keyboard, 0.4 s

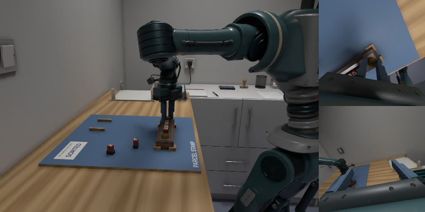R 295 45 1153, -100 7 -1, -1 4 100, 110. L 34 307 881, 0 100 0, 78 0 62, 24. Base. Camera 363, 0 29 96, 100 -1 0

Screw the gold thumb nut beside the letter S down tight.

L> e44 x4
